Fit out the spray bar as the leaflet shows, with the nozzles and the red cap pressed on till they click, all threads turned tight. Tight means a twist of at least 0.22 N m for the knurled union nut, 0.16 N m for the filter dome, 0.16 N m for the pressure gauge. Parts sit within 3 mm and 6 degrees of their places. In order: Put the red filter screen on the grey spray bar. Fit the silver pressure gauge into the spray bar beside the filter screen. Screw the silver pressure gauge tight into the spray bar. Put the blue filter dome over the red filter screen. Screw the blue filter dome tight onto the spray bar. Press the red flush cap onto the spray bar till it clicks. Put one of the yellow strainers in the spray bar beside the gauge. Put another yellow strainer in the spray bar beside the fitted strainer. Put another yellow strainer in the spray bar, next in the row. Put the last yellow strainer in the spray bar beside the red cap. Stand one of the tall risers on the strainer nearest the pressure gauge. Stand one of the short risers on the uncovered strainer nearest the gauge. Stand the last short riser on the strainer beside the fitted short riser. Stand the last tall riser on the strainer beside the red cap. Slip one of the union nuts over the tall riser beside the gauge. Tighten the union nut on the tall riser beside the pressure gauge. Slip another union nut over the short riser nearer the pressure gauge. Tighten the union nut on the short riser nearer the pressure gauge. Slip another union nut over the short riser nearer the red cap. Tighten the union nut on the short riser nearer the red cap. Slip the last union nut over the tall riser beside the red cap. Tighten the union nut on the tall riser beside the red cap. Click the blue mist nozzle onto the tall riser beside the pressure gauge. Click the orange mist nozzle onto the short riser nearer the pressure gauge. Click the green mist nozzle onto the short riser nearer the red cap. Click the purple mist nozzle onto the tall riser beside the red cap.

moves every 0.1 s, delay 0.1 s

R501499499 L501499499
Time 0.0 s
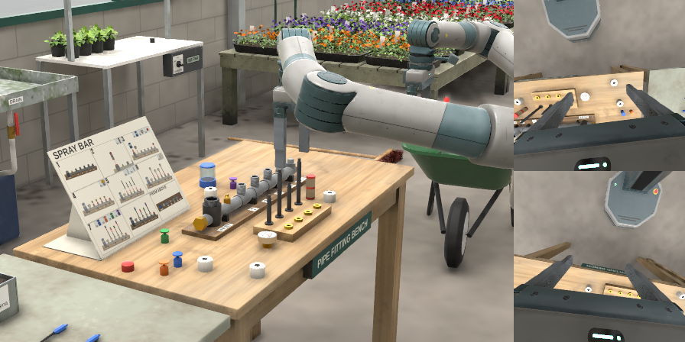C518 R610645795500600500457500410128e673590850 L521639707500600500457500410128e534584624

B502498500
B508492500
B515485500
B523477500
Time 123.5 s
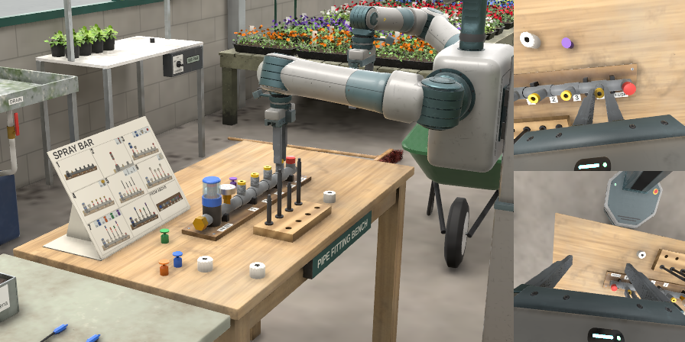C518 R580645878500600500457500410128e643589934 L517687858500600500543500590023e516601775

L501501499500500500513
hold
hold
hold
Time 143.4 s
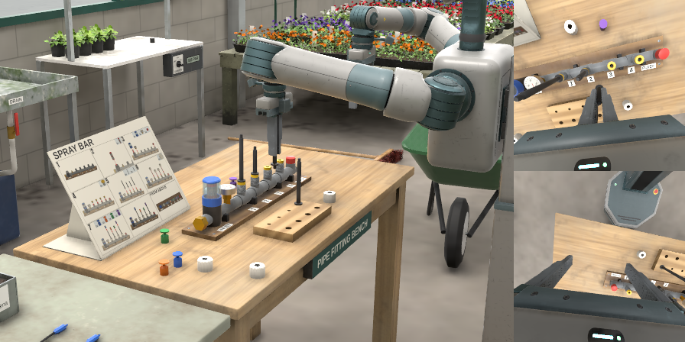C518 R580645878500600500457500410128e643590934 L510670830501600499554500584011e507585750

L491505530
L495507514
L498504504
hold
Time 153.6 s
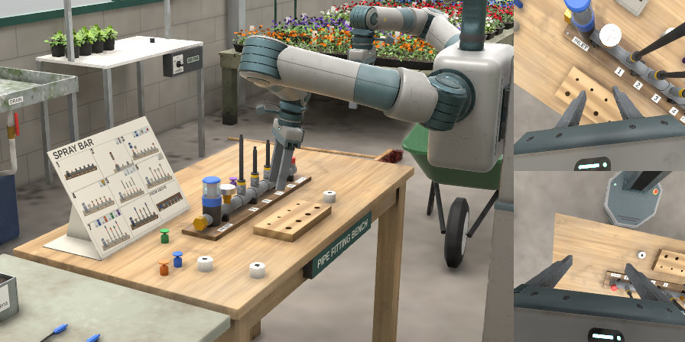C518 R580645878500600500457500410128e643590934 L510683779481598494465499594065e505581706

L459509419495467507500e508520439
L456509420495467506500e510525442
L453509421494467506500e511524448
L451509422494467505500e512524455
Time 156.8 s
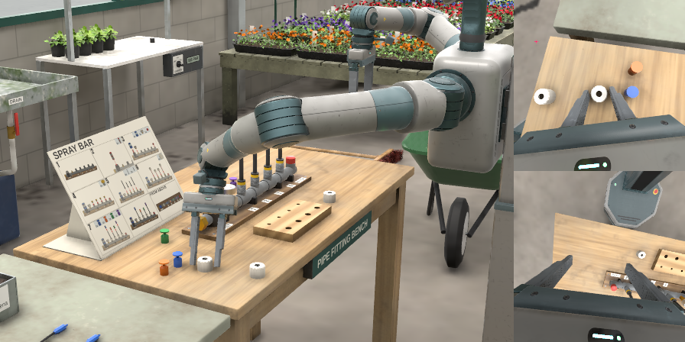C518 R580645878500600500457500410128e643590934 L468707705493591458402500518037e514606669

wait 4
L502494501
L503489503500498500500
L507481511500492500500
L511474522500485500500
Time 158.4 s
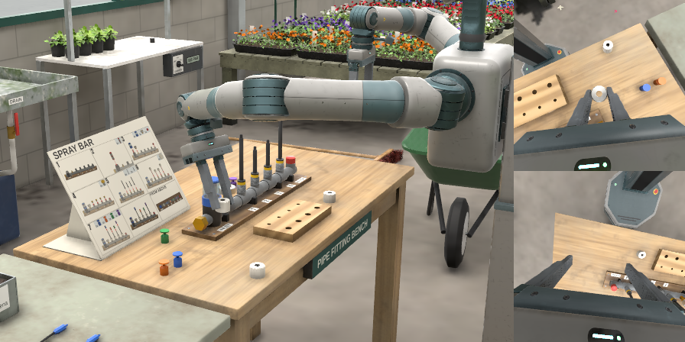C518 R580645878500600500457500410128e643590934 L480676743535591476444499417037e505596692

L515448579500428500500e499482514
L513449579501428500500e501479507
L511450578501430500500e504476501
L509452575501431500500e506473498
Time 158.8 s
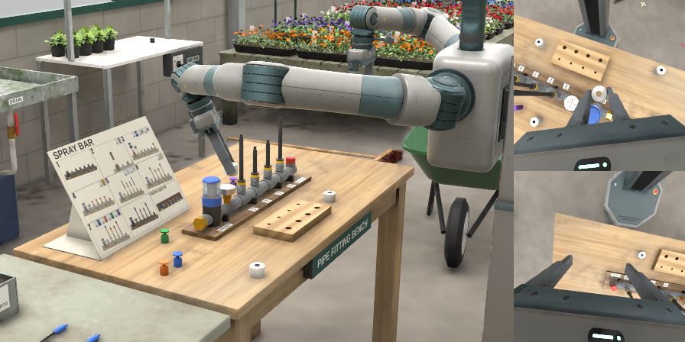C518 R580645878500600500457500410128e643590934 L484660769540591507521499402037e506589695

L508455573502434500500e507471498
L507458571502436500500e508468501
L508467566502443500500e507469507
L508477560502451500500e505472514
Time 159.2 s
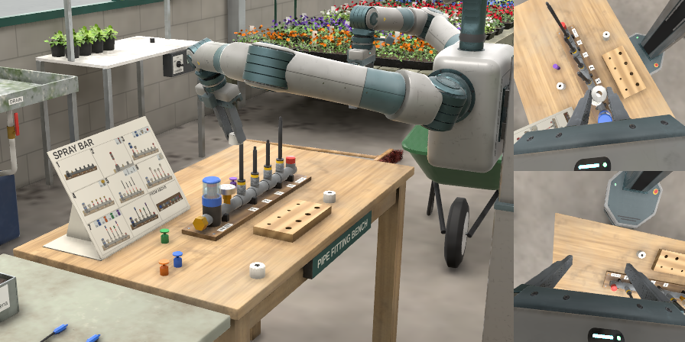C518 R580645878500600500457500410128e643590934 L486646793525591532580499440037e508578695

L508489547502465500500e503479517
L508499534502478500500
L506503519501489500500
L504503509
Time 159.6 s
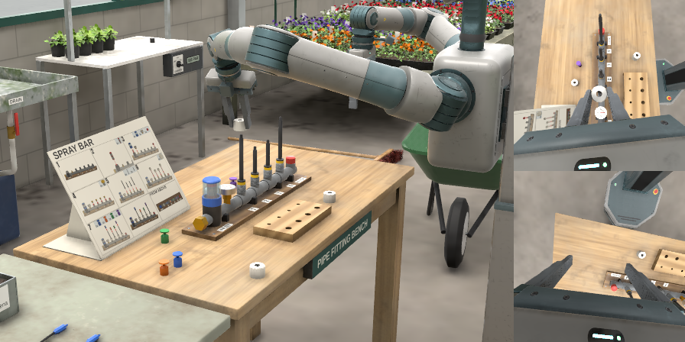C518 R580645878500600500457500410128e643590934 L488645806514591540595499468037e509572700

hold
hold
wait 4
L501500498
hold
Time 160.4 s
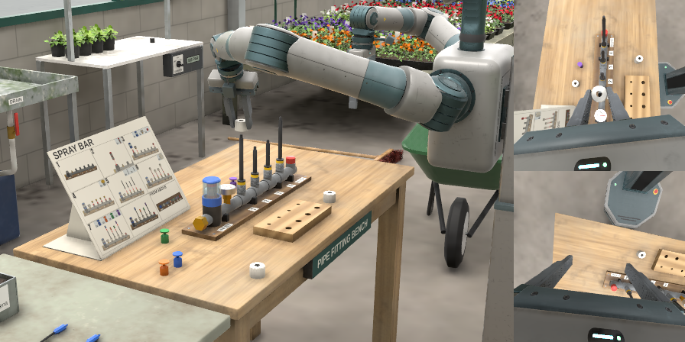C518 R580645878500600500457500410128e643590934 L488645807514591540595500469037e509572700

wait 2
L500502499
L500505499500499501500
L500510499
L501516499
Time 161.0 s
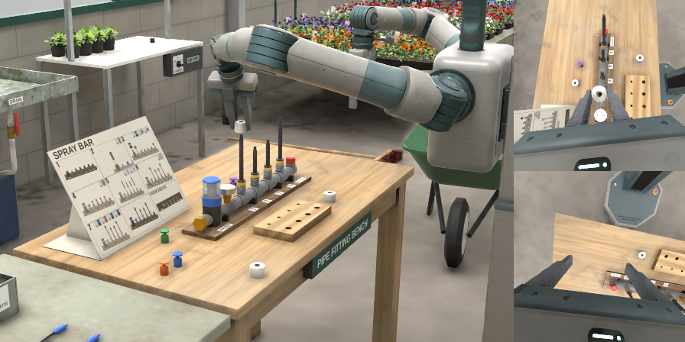C518 R580645878500600500457500410128e643590934 L488647807513591540595500470037e509573700

L501527499
L501537499
L501545499e492523505
L501550499e492524506
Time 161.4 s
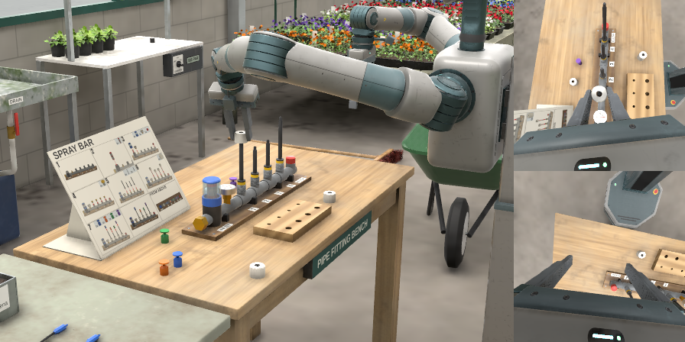C518 R580645878500600500457500410128e643590934 L488658806513591540595500470037e507578701

L501552499501500500500e492525507
L501552499e492527508
L501550499e493527507
L501547499e493527510
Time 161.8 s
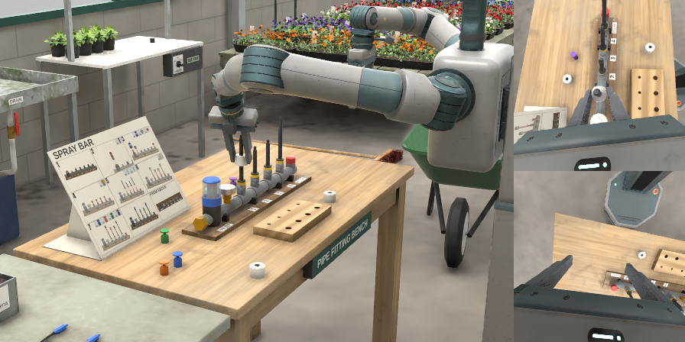C518 R580645878500600500457500410128e643590934 L488675806513591540595500469037e505586702

L501539499e495522507
L501530499e496516508
L501521499e497513506
L501515499
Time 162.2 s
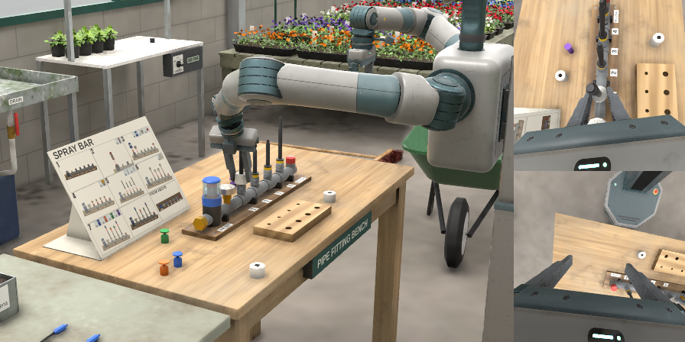C518 R580645878500600500457500410128e643590934 L488686806513591540595500470037e503591704

L501509499
L501506499500502500500
L501506499500514500500
L501506499500529500500
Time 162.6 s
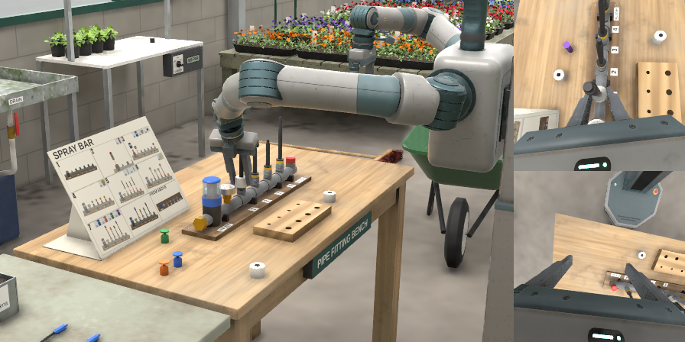C518 R580645878500600500457500410128e643590934 L488687807514591540594500466037e503593705

L502506499500545500500e493545524
L502506498500556501500e493552535
Re498502500 L502506497500564501500e495546551
L502506497500568501500e498531565
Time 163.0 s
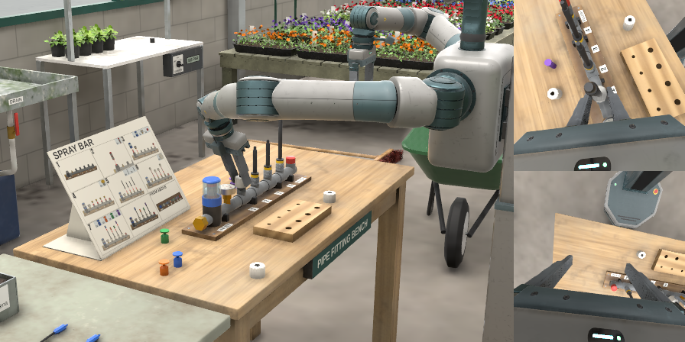C518 R580645878500600500457500410128e643590934 L489687806534591526561500421037e501606714

L501505497500571501500e502518574
L501505497500573500500e507512577
L501504497500575500500e511506574
L500504497500576500500e513501568
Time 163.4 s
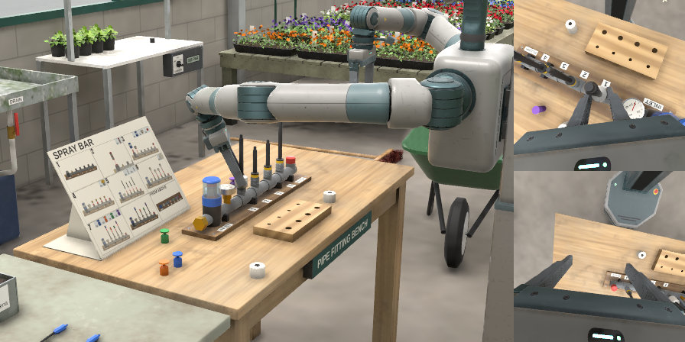C518 R580645878500600500457500410128e643590934 L489687805541591489475500403037e502610737

L500503497500576500500
L499503497500577500500
L499503497500577500500
L498503497501577500500
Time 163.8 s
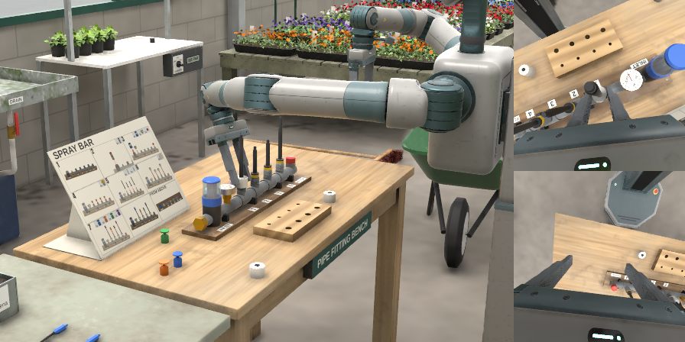C518 R580645878500600500457500410128e643591933 L488687805522591464416500446037e505608752

L498502498500576500500
L498502499500576500500e498484493
L498502499500576500500
L498502500500576499500
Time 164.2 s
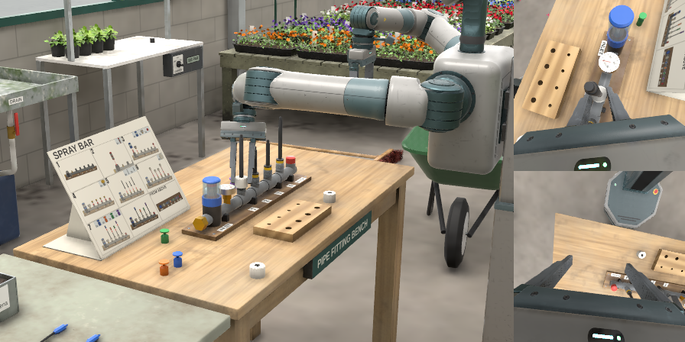C518 R580645878500600500457500410128e643590934 L488687805488591459404499528037e505603750

L499502500500576499500e492485465
L499502501500576499500
L499502501500577499500e492486449
L500502501499577500500
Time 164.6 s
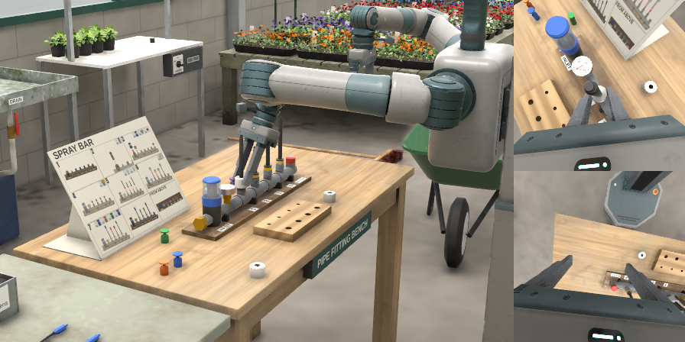C518 R580645878500600500457500410128e643590934 L487687805461591483458499591037e502598737

L501502501499575500500
L501502501499573500500e498492437
L502502501499569500500
L502502500499563500500
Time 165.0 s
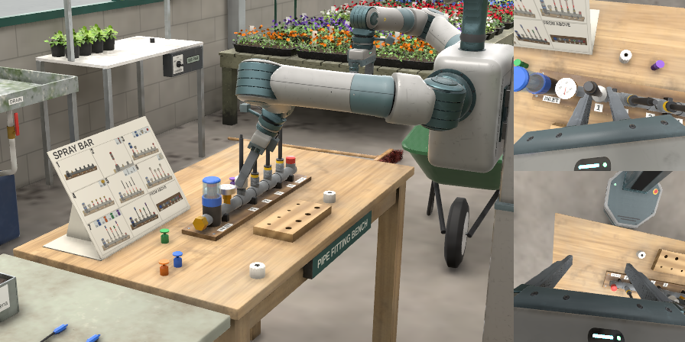C518 R580645878500600500457500410128e643590934 L487687806462590520546500589037e502595717

L502502500499558500500
L502502499499553500500
L502502499499549500500
L502502499500539501500
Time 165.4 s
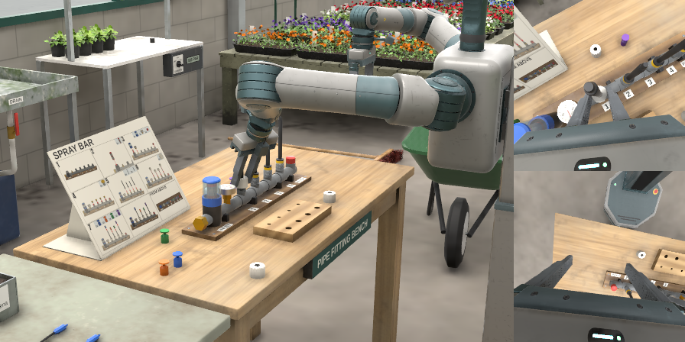C518 R580645878500600500457500410128e643590934 L487687807480591537588499548037e503593704

L502501499500525501500
hold
hold
hold
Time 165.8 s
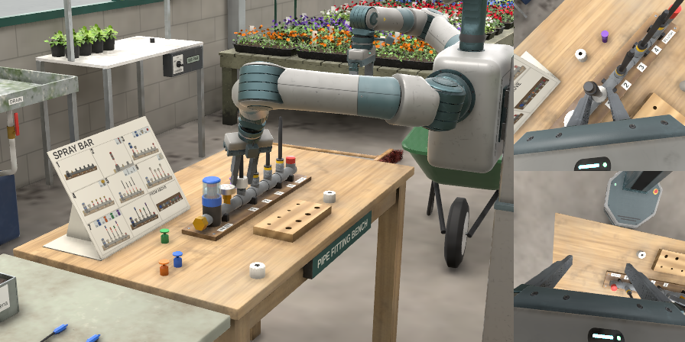C518 R580645878500600500457500410128e643590934 L488687807486590540594500534037e503593701

hold
L501501498500501501512
hold
hold
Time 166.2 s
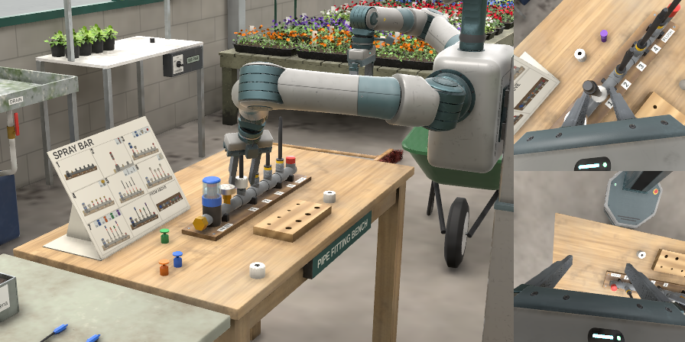C518 R580645878500600500457500410128e643590934 L488688806486590540594500534049e504594701

L500499499500500500500
L500499499500498500500
L500499499499487500500e499495510
L500498499499474500500
L500498499499461499500e496505521
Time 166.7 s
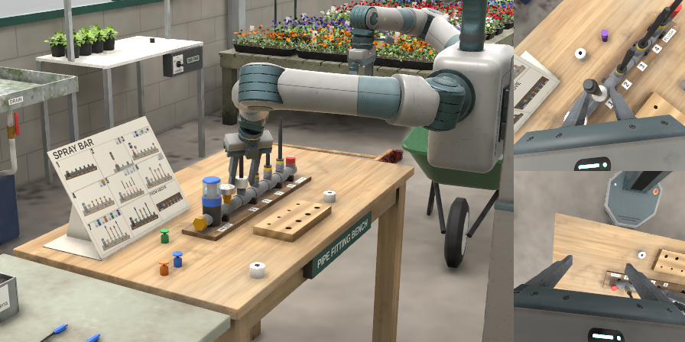C518 R580645878500600500457500410128e643590934 L487688806483591539592500540049e503592703

L500498499499452499500
L500499499499445499500
L500499499499439499500
L500499498499434499500
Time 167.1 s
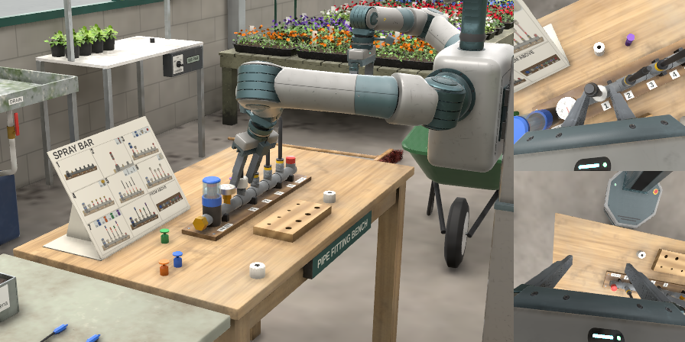C518 R580645878500600500457500410128e643590934 L487688806466592521551500586049e502595713

L500498498499431499500e500506561
L501498497500429499500
L502498497500428499500e505507559
L502499497500427499500
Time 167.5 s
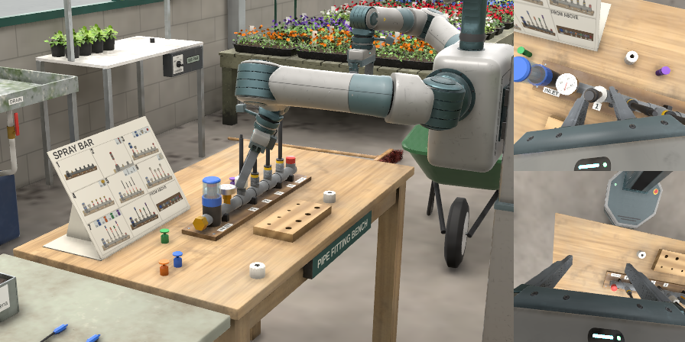C518 R580645878500600500457500410128e643590934 L487687806462593495486500599049e502597731

L503499497500427499500
L503499498501427499500
L503499497501428499500e505517529
L503499498502428500500
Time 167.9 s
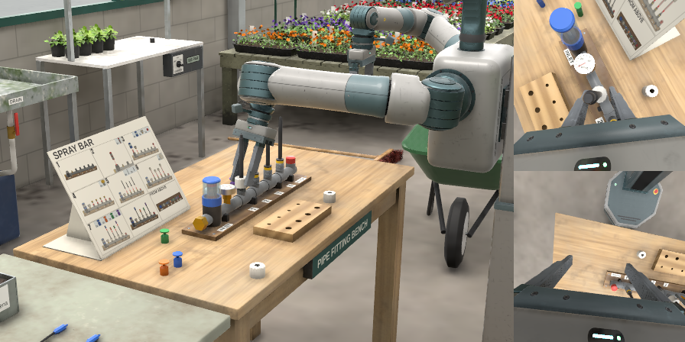C518 R580645878500600500457500410128e643590934 L487687805479593470418500557049e503602744

L503499498502428500500e503513514
L503500499502428500500
L502499499502428501500
L502498499502428501500e496512488
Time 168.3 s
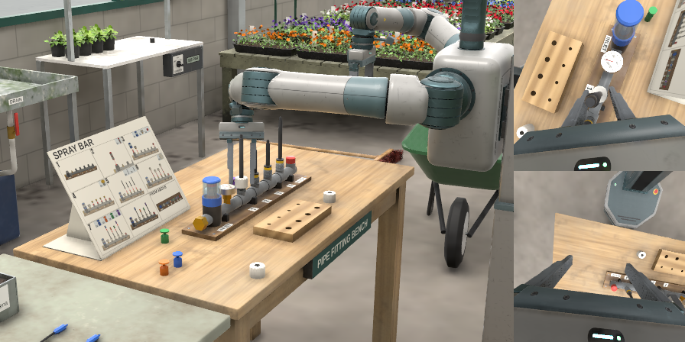C518 R580645878500600500457500410128e643590934 L488687805507594467402500479049e504606746

L502499499501427501500
L502499500502427501500
L501499500501427502500
L501499501501428502500
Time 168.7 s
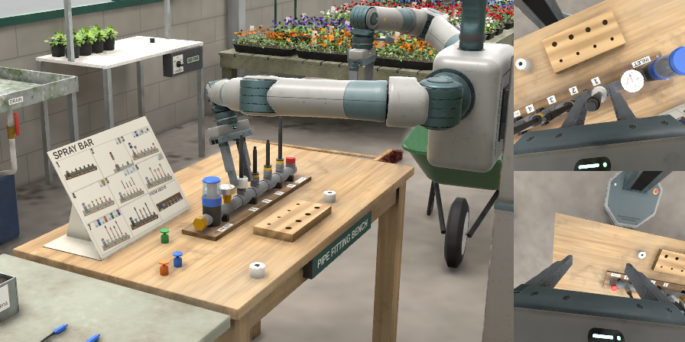C518 R580645878500600500457500410128e643590934 L489687805527595483448500415049e502609737

L501499500501428502500
Re498501500 L500499500501430501500e497499452
L500498500501438501500
L500498500500450500460
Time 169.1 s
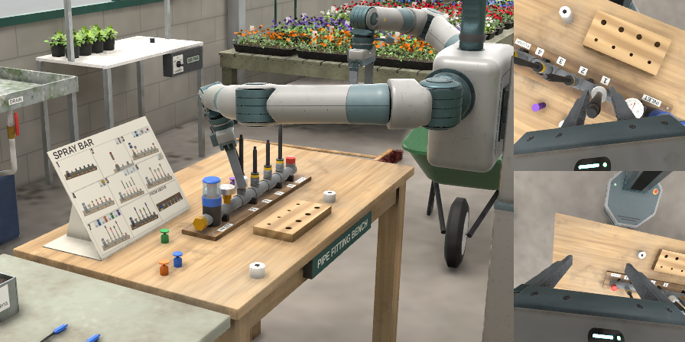C518 R580645878500600500457500410128e643590934 L489688806528596507525500403049e501609721

L501499500500469500460
L501499499500484500490
L501500499500494500490
L501500499500499500490
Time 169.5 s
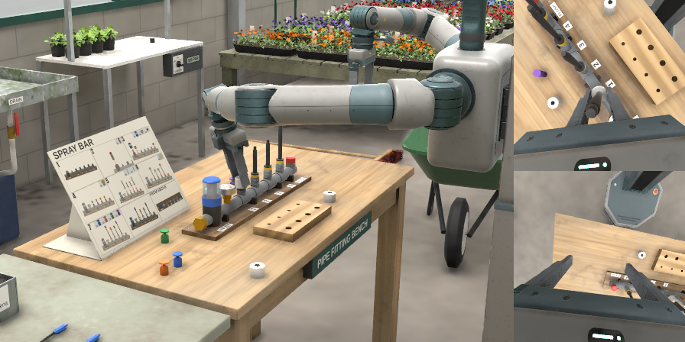C518 R580645878500600500457500410128e643590934 L488687806524596517557500418037e501608715

hold
L501500499500504500500
L501500499500516500500
L501501498500532500500
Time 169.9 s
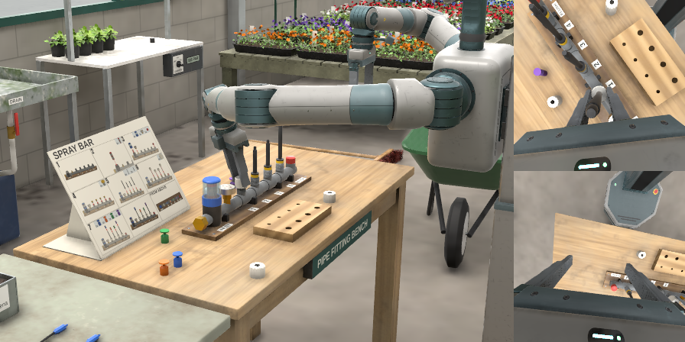C518 R580645878500600500457500410128e643590934 L488687806524596515553500415037e501608716

L502501498500549500500e500505538
L501501498500562500500
L501501497500569500500
L501501497500572500500e505500547
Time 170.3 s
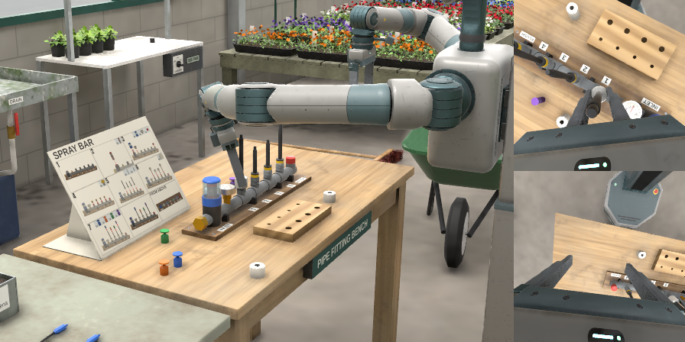C518 R580645878500600500457500410128e643590934 L488687806529596498495500400037e501609728

L501501497500573500500
L500501497500573500500
L500501497500573500500e504496529
L500501498500573500500
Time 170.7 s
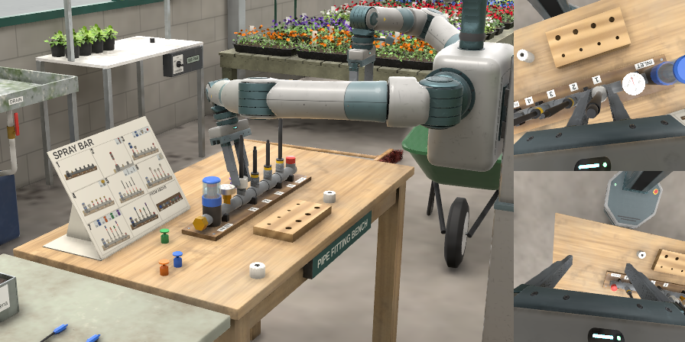C518 R580645878500600500457500410128e643590934 L488687805519596478424500435037e502608740

L500501498500573500500
L499501498500573500500e501490505
L499501498500573500500
L499501499500573500500
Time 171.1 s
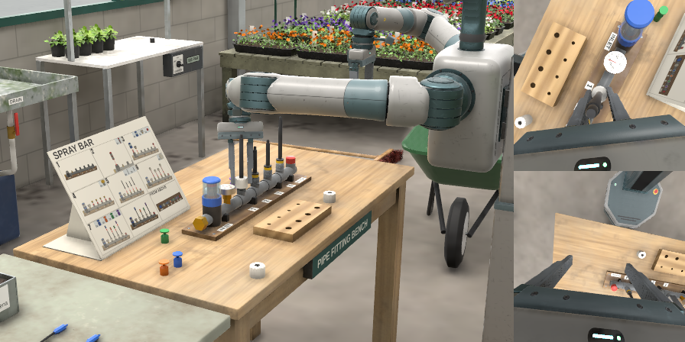C518 R580645878500600500457500410128e643590934 L488687805497596471401500510037e503605742

L499501499500573500500
L499501499500573500500e496492475
L500501500500573500500
L500501500500573500500
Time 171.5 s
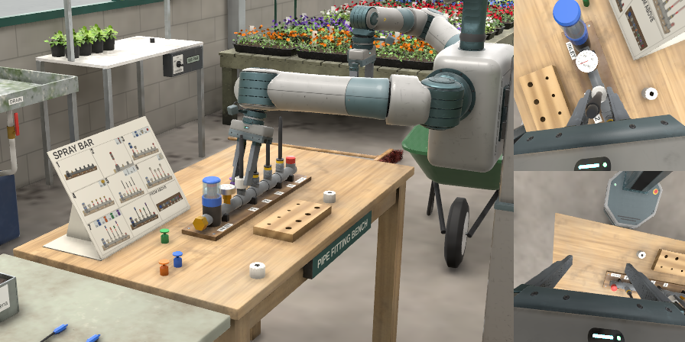C518 R580645878500600500457500410128e643590934 L487688805477596482439500580037e502602734

L500502500500573500500e497493461
L500502500500573500500
L501502500500572500500
L501502500500570500500e501493459
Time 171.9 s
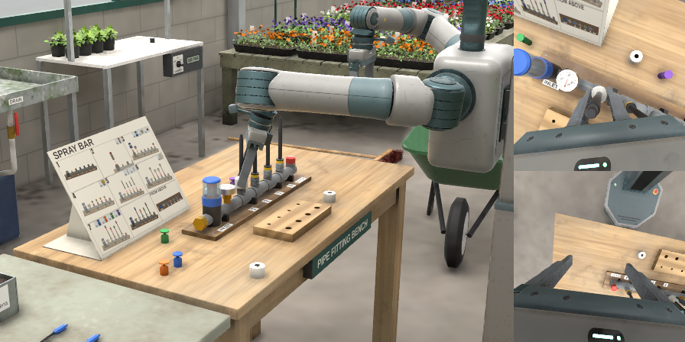C518 R580645878500600500457500410128e643590934 L487688806471596505516500599037e501600721

L501502500500567500500
L502502500500563500500
L502502499500557500500e502500475
L502502499500551500500
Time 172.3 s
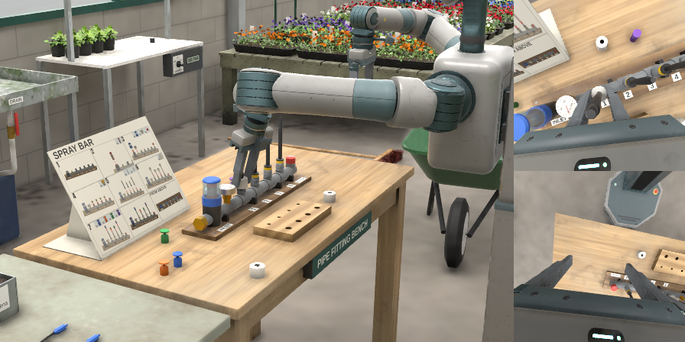C518 R580645878500600500457500410128e643591934 L488688806482596522577500564037e502598710

L502502499500539500500
L501501499500524500500
hold
hold
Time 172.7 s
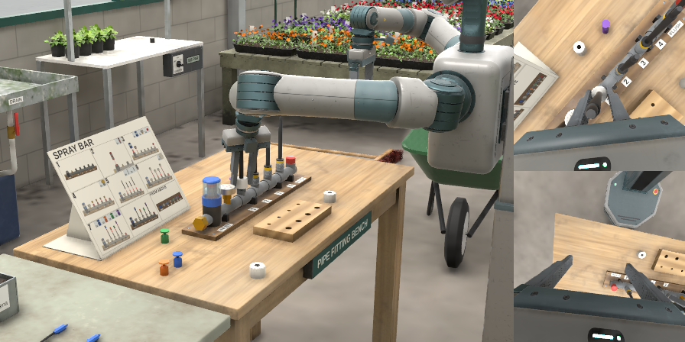C518 R580645878500600500457500410128e643591934 L488688806490596527594500534037e502599706

hold
hold
L501501499500500500511
hold
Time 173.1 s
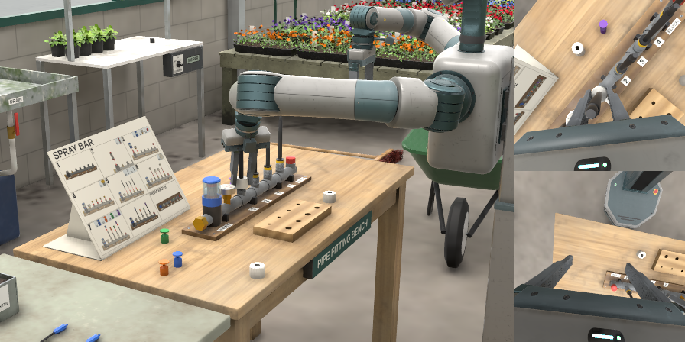C518 R580645878500600500457500410128e643591934 L488688806490596527594500533043e502599706

hold
hold
L501499499500497500500
L500498499500485500500
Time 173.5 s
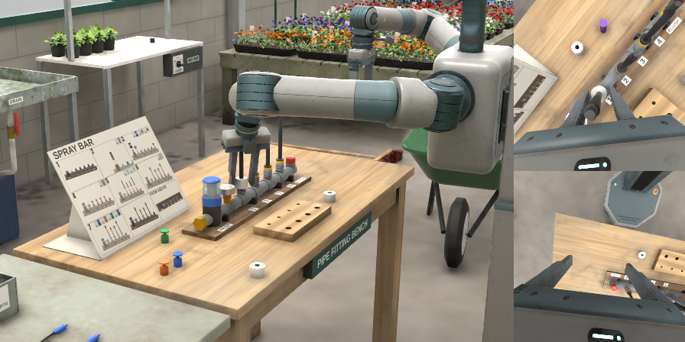C518 R580645878500600500457500410128e643591934 L488688806490596527594500534048e502599706

L500498499500471500500
L500498499500457500500e498503515
L500498499500449501500
L500498499500443501500
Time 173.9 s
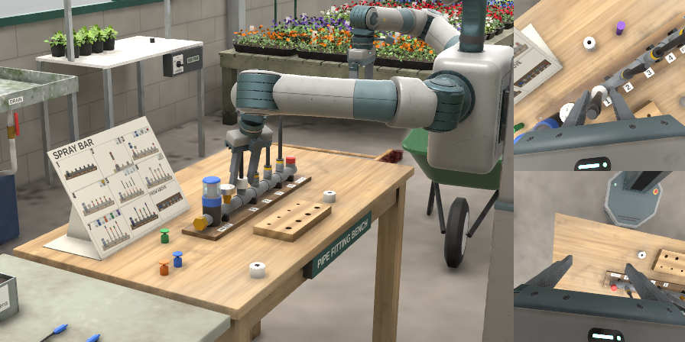C518 R580645878500600500457500410128e643591934 L488688806481596521573500568048e502599710

L500499498500439501500
L500499498500435500500e499502541
L500499498500431501500
L501499498500429501500e502502548
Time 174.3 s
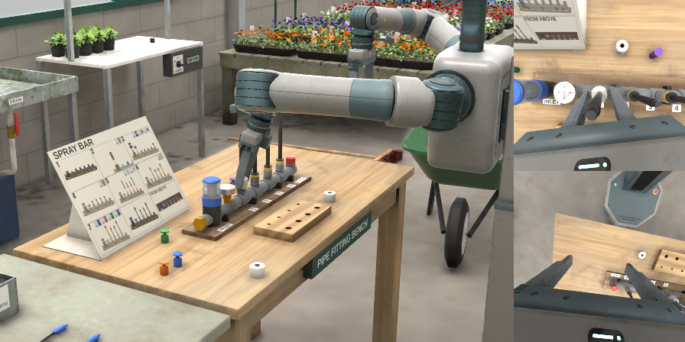C518 R580645878500600500457500410128e643591934 L487688806472596503512500599048e501600722

L501499498500428501500
L501499497500427501500
L502499497500427501500e505508539
L502499497500427500500
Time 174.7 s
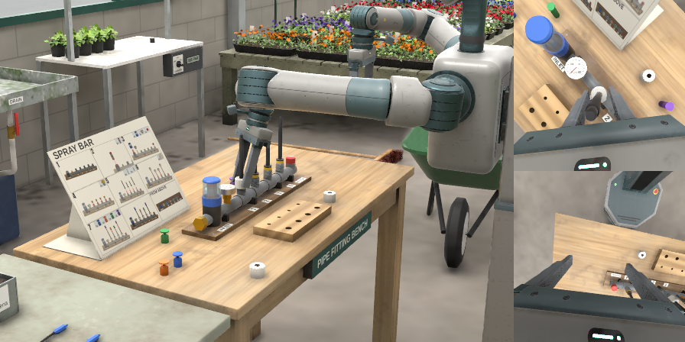C518 R580645878500600500457500410128e643591934 L487688805478596481436500576048e502601735

L502499498500428500500
L503498498500428500500
L503499499499428500500e503511516
L502499499499428500500
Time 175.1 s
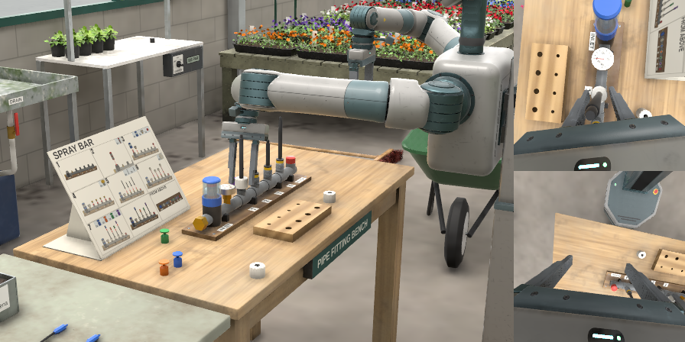C518 R580645878500600500457500410128e643591933 L488688805499596471400500506048e503605742

L502499499500428500500
L502499499500428500500e498510490
L502499499500427500500
L502499500500427500500
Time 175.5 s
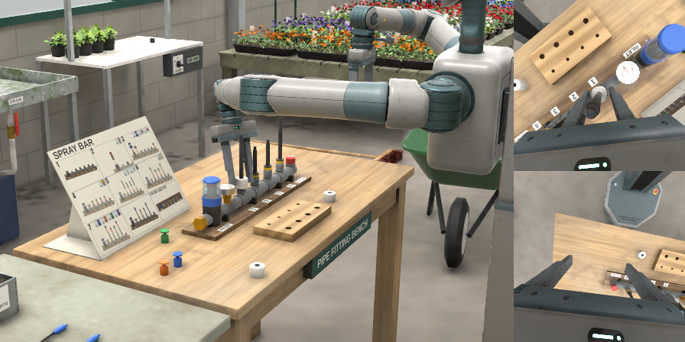C518 R580645878500600500457500410128e643591934 L488688805520596479427500431048e502608740

L501500500500427500500
L501499501500428500500
L501499500500428500500
L501498500500432499500
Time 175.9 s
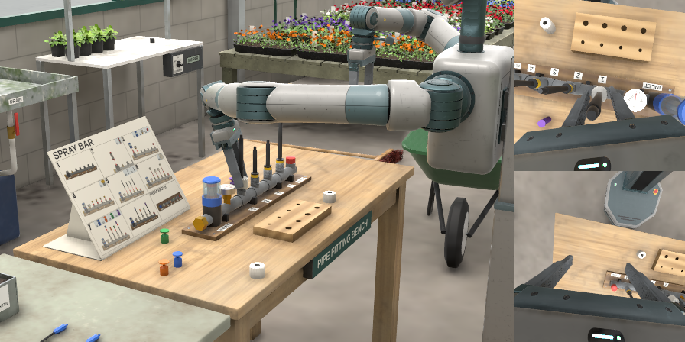C518 R580645878500600500457500410128e643591934 L489688806528596500500500400048e501610727

L500498500501440499500e499499460
L500498500501454499460
L500499500501472500460
L501500499500487500461
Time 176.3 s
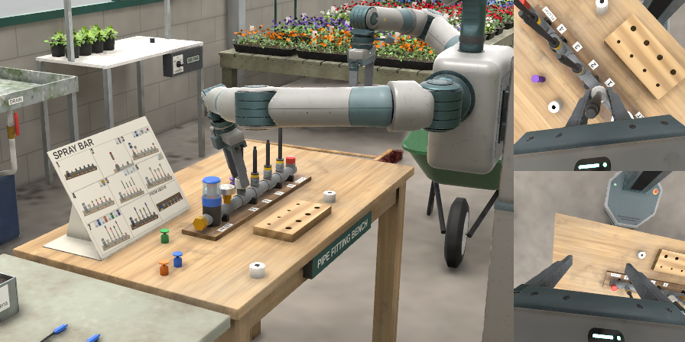C518 R580645878500600500457500410128e643591934 L488688806524596516554500416037e501609716

hold
hold
hold
L501500499500506500500
L502501499500519500500
